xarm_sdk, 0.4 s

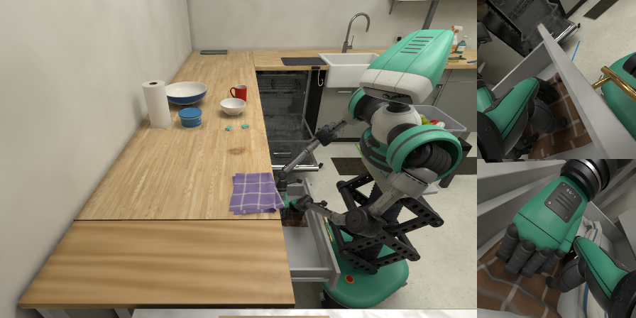R 420 -102 491, -1 1 -100, -3 100 1, 46, tips 15 16 124, 21 77 125, 4 77 126, -13 78 121, -27 80 109. L 333 -104 490, 0 0 -100, -2 100 0, 46, tips 15 -17 124, 21 -77 125, 4 -77 125, -13 -78 122, -28 -80 109. Base. Camera 634 891 1557, 3 -82 -57, -100 -3 -1
right.set_servo_cartesian([419.7, -102.0, 490.8, 179.5, -0.5, -178.3])
right.set_gripper_position(408)
right.move_thumb(14.8, 15.8, 124.5)
right.move_index(20.8, 76.8, 125.5)
right.move_middle(3.5, 77.1, 125.6)
right.move_ring(-12.5, 77.6, 121.4)
right.move_little(-27.4, 80.0, 109.3)
left.set_servo_cartesian([333.3, -103.6, 490.0, 179.9, -0.1, -178.7])
left.set_gripper_position(404)
left.move_thumb(15.1, -16.7, 124.1)
left.move_index(20.7, -77.3, 125.1)
left.move_middle(3.8, -77.4, 124.8)
left.move_ring(-12.7, -77.6, 121.6)
left.move_little(-27.6, -80.0, 109.2)
base.move(0.0, 0.0, 0.0)

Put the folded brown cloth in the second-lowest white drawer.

right.set_servo_cartesian([419.4, -95.4, 488.8, 179.5, -0.5, -178.2])
right.set_gripper_position(404)
right.move_thumb(14.8, 16.2, 123.6)
right.move_index(20.7, 76.7, 125.3)
right.move_middle(4.5, 77.2, 125.7)
right.move_little(-27.4, 80.2, 109.2)
left.set_servo_cartesian([333.5, -96.4, 487.5, 179.9, -0.2, -178.7])
left.set_gripper_position(406)
left.move_thumb(14.7, -16.9, 124.1)
left.move_index(20.7, -78.2, 125.2)
left.move_middle(3.8, -77.6, 124.9)
left.move_ring(-12.5, -78.4, 121.1)
left.move_little(-27.8, -79.4, 109.4)
